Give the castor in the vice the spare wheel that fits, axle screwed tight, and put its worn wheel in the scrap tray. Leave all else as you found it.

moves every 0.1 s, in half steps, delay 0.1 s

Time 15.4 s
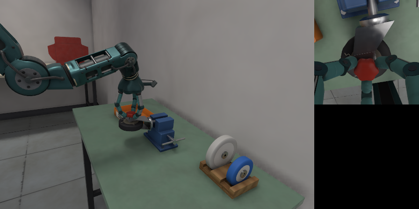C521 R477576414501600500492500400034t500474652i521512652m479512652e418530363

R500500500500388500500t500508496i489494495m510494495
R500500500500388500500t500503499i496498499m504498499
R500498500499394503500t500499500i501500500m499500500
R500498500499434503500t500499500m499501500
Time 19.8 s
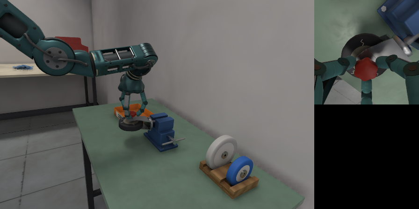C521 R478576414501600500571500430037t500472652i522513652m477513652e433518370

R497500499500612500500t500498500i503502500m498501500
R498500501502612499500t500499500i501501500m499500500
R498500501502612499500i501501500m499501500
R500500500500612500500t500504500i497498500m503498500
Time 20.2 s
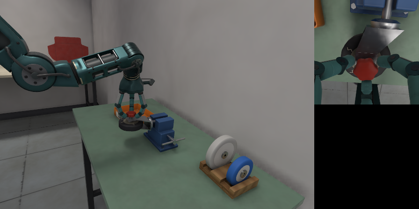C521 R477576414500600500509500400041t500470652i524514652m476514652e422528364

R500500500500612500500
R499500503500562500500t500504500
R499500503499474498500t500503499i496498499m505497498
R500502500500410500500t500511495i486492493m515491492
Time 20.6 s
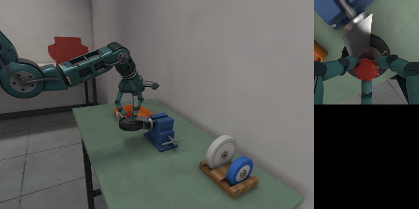C521 R477575414500600500446500416037t500473652i523513652m477513653e414532363

R502502499500390500500t500515494i480489490m520489490
R502500499500388500500t500516493i480488489m519489490
R502500499500386500500t500517493i478487488m521488489
R502500499501386502500t500509497i489493495m511494495
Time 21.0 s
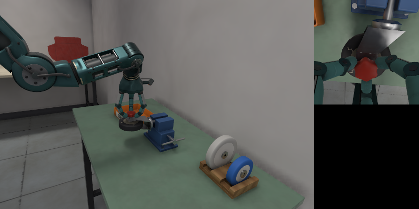C521 R477576414501600499512499401033t500474652i521512651m479512651e422528364

R500500500499388503500t500499500i501500500m500500501
R500498500499412503500m499501500
R498498501501456502500t500498500i501501500m498501500
R498500501t500498500i501501500
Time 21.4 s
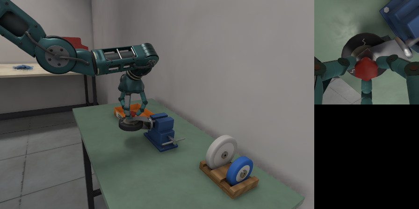C521 R477575414500600500580500440037t500472652i523513652m478513652e434517370

Rt500497500i502501500m498501500
Rt500498500i502501500m498501500
R502500499499526498500
R503500501499570498500
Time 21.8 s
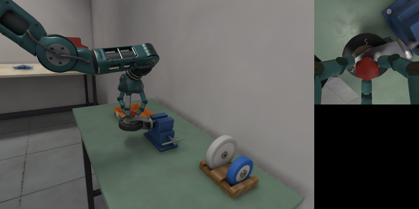C521 R477575414500600500580500440042t500470652i525514652m476514652e434516371

R500500500500600500500i501501500m498501500
R497500499500610500500t500499500i502501500m498501500
R497500499500614500500t500500501i501501501m499501501
R498500501502612499500
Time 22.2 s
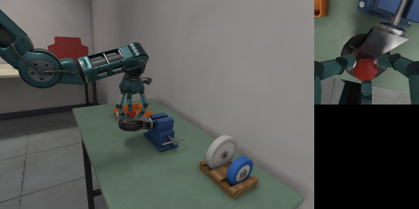C521 R477576414500600499519499402044t500469652i526515652m474515652e425526365

R498500501502612499500t500504501i497498501m503498501
R498500501500612500500t500505500i496497500m504498500
R499500503500562500500t500506500i495497500m504497500
R500500500500474500500t500503499i496498499m503498499
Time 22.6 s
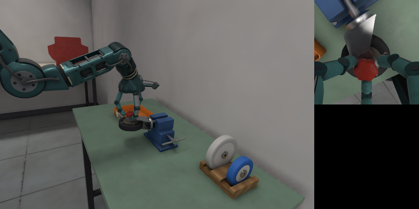C521 R477575414500600500444500417038t500473653i524514653m476514653e415532363

R499502498500410500500t500510496i488493495m512493495
R501502497500390500500t500515493i482490491m518490491
R502500499500388500500t500512495i487493494m513493494
R500500500500386500500t500512495
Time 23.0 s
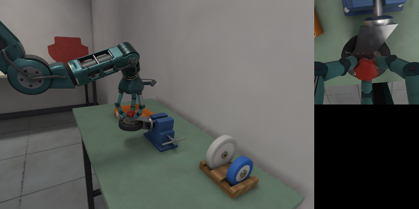C521 R477576414501600500491500400034t500474652i521512652m479512652e420530363

R500500500501386502500t500506498i494496498m506496498
R500500500499388503500t500500501i500500501m500500501
R500498500t500499500i501500500m499500500
R500500500500526500500t500498500i501501500m499501500
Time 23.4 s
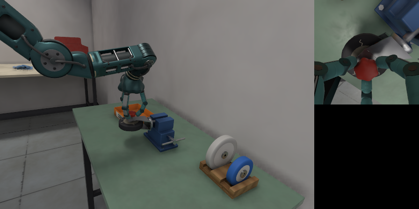C521 R477575414500600500573500432036t500473653i522513653m478513652e432519369

R500500500500590500500t500498499i502501499m498501499
R499500498500612500500t500498500m498501500
R499498498502612499500t500498500i502501500m498501500
R498500501502612499500t500499500
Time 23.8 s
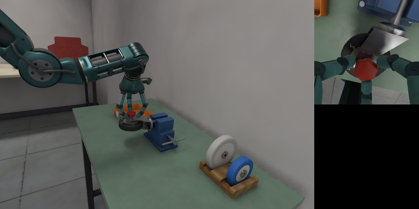C521 R477575414500600499530499404040t500471652i524514652m476514652e426525365

R499500503500612500500t500505500i497498501m504498501
R499502503500612500500t500507498i493496498m508496498
R499500503t500502500i499499500m501499500
R500500500499476498500t500502499i498499499m503498499
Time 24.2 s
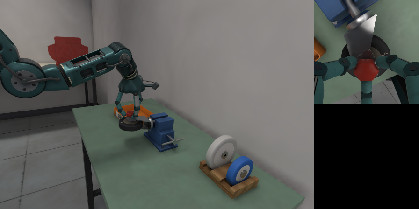C521 R477576414500600500444500417036t500473652i522513652m477513653e415532363

R500500500500410500500t500507498i490494496m510494496
R502500499500388500500t500512495i484491493m515491493
R502500499500386500500t500515494i482490491m517490491
R500500500500388500500t500516494i482489491m518490491
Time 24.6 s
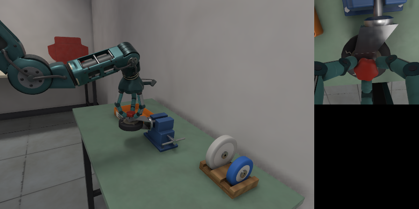C521 R477576414501600499502499400034t500474652i521512652m478512652e420530363

R500500500501388502500t500508497i491495496m509495496
R500500500499388503500t500499500i500500501m500500501
R500500500501436502500t500498500i501501500m499501500
R500500500500526500500t500498500i501501500m498501500
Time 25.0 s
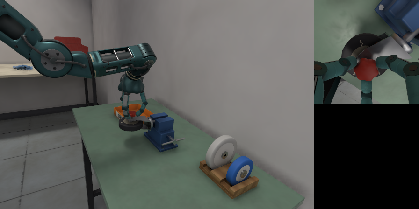C521 R477575414501600500568499427035t500474652i522513652m478513652e432519369

R499500498500590500500t500498500i502501499m498501499
R497498499500610500500t500497500i503501500m498501500
R500498500500612500500t500498500i502501500
R500500500500614500500t500499500
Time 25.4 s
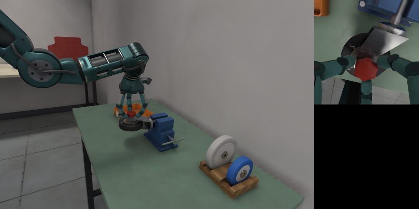C521 R477575414500600499520499402041t500470652i524514652m475514652e425525365

R500502500502614499500t500504500i497498500m504498500
R499502503501612497500
R499500503499562498500t500504500
R498498501500474500500t500503499i496498499m505497498
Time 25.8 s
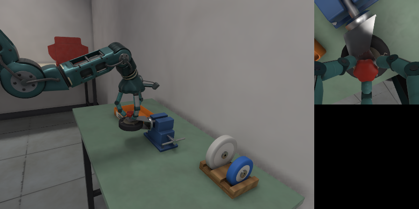C521 R477576414500600500444500417037t500473652i523513652m476514653e415532363

R500500500500410500500t500511495i485491493m516491492
R502502499500388500500t500516493i480488489m519489489
R502500499500386500500t500516493i480488489m519489490
R502500499501386502500t500517493i478487488m521488489
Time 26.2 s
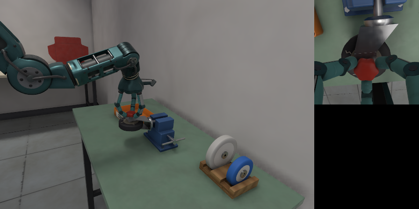C521 R477576414501600500492500400033t500474651i521512651m479512651e420530363

R503500501499388503500t500509497i489493495m511494496
R503500501498388501500t500499500i500500501m500500501
R500500500501412502500i501501500m499500500
R498500501501456502500t500498500i502501500m499501500
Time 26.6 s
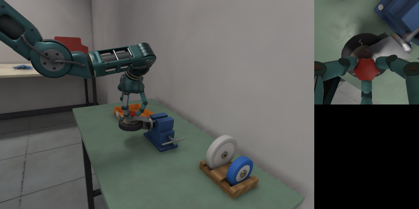C521 R477575414501600500574499433035t500473652i522513652m478513652e432519369

Rt500498500i502501499m499501499
R500500500498498501500t500497500i502501500m498501500
Rt500499500i502501500
Rm499501500
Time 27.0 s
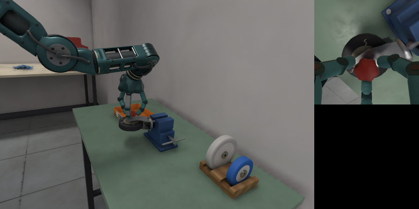C521 R477575414500600500581500442040t500470652i524514652m476514652e434516371

Rt500499500i502501500m497501500
R500500500500526500500i502501500
R502500499500570500500t500498501i502501501m497502501
R499500498500600500500
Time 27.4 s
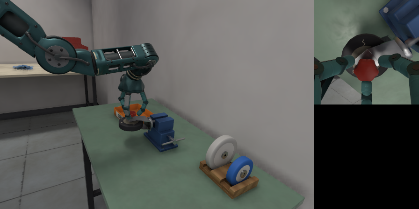C521 R477576414500600500572500431044t500469652i526515652m474515652e433517370

R497498499500610500500
R497498499500612500500t500502499i497499499m503499499
R498500501500614500500t500501500i499499500m501499500
R498502501499612498500t500505500i496497500m504498500
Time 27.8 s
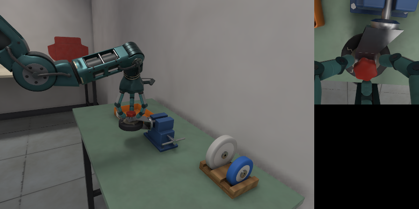C521 R477575414500600500499500400045t500469652i527515652m473515652e423528364

R498500501501612497500m503498500
R499500503502562499500t500505500i496498500m504498500
R498500501500474500500t500502499i497498499m502499499
R499500498498410501500t500510496i487493494m513493495
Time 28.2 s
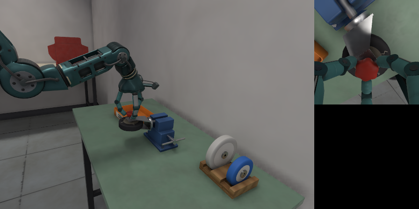C521 R477575414500600500446500416037t500473653i524514653m476514652e414532363

R502502499500390500500t500517493i478488489m521488490
R503500501501388502500t500520491i478487488m522487488
R501500502500388500500t500519492i479488489m520488489
R501500502500386500500t500509496i489494495m510494495
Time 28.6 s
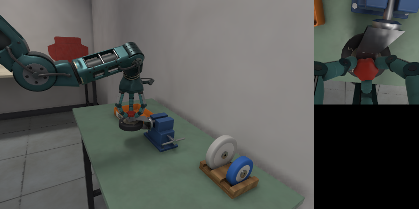C521 R477575414500600499522499403033t500474652i521512651m479512651e423528364

R500500500501386502500t500499500i500500501m500500501
R500500500501436502500t500499500i501501500m499501500
R500500500500526500500t500498500i501501500m498501500
R500500500500590500500t500498500i502501500
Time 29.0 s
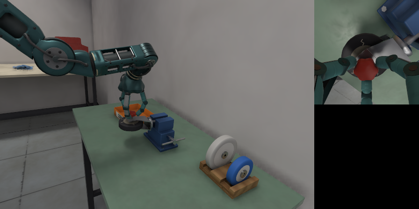C521 R477575414500600500571500430036t500472652i522513652m477513652e433518369

R497500499500612500500t500498500i502501500m498501500
R498500501500614500500t500499500m499500500
R499500503500612500500
R501500502502612499500t500504501i497498501m503498501
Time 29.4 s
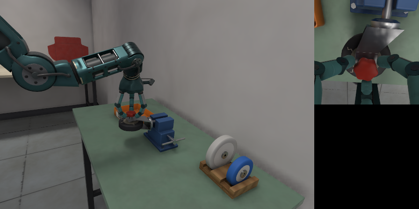C521 R477575414500600499499499400040t500470652i524514652m476514652e423528364

R500500500501612497500
Rt500505500m500500501
R498500501500474500500t500504498i495497497m506497497
R500502500498410501500t500508496i488493494m512493494
